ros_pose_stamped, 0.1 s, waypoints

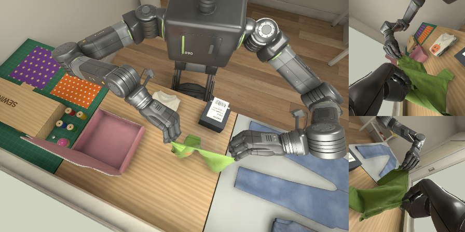R 482 -45 268, 43 21 -88, 14 94 30, 0, tips 14 47 122, 21 58 127, 4 55 125, -13 48 122, -27 50 109. L 489 178 247, 30 -33 -90, 15 94 -30, 0, tips 17 -50 120, 22 -60 126, 4 -54 124, -12 -50 120, -28 -53 110. Base. Camera 613 -1 779, -36 -8 -93, -19 98 -1
right_pose: {position: {x: 0.4820, y: -0.0449, z: 0.2679}, orientation: {x: 0.103, y: 0.964, z: 0.132, w: 0.209}}
right_gripper: {position: 0.0000}
right_thumb: {thumb_x: 0.0144, thumb_y: 0.0468, thumb_z: 0.1216}
right_index: {index_x: 0.0207, index_y: 0.0580, index_z: 0.1266}
right_middle: {middle_x: 0.0036, middle_y: 0.0548, middle_z: 0.1253}
right_ring: {ring_x: -0.0128, ring_y: 0.0485, ring_z: 0.1218}
right_little: {little_x: -0.0272, little_y: 0.0502, little_z: 0.1093}
left_pose: {position: {x: 0.4890, y: 0.1775, z: 0.2473}, orientation: {x: 0.050, y: 0.972, z: -0.163, w: 0.161}}
left_gripper: {position: 0.0000}
left_thumb: {thumb_x: 0.0169, thumb_y: -0.0496, thumb_z: 0.1204}
left_index: {index_x: 0.0218, index_y: -0.0599, index_z: 0.1259}
left_middle: {middle_x: 0.0042, middle_y: -0.0540, middle_z: 0.1244}
left_ring: {ring_x: -0.0121, ring_y: -0.0497, ring_z: 0.1204}
left_little: {little_x: -0.0279, little_y: -0.0533, little_z: 0.1096}
base: {forward: 0.0000, left: 0.0000, turn_left: 0.000}

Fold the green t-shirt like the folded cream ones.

right_pose: {position: {x: 0.4934, y: -0.0431, z: 0.2586}, orientation: {x: 0.105, y: 0.963, z: 0.125, w: 0.216}}
right_thumb: {thumb_x: 0.0192, thumb_y: 0.0728, thumb_z: 0.1064}
right_index: {index_x: 0.0196, index_y: 0.0342, index_z: 0.1161}
right_middle: {middle_x: 0.0047, middle_y: 0.0443, middle_z: 0.1199}
right_ring: {ring_x: -0.0128, ring_y: 0.0489, ring_z: 0.1218}
right_little: {little_x: -0.0280, little_y: 0.0512, little_z: 0.1094}
left_pose: {position: {x: 0.5013, y: 0.1793, z: 0.2379}, orientation: {x: 0.051, y: 0.971, z: -0.155, w: 0.172}}
left_thumb: {thumb_x: 0.0195, thumb_y: -0.0722, thumb_z: 0.1073}
left_index: {index_x: 0.0198, index_y: -0.0382, index_z: 0.1168}
left_middle: {middle_x: 0.0047, middle_y: -0.0468, middle_z: 0.1204}
left_ring: {ring_x: -0.0117, ring_y: -0.0484, ring_z: 0.1198}
left_little: {little_x: -0.0280, little_y: -0.0533, little_z: 0.1096}
base: {forward: -0.0001, left: 0.0000, turn_left: 0.000}
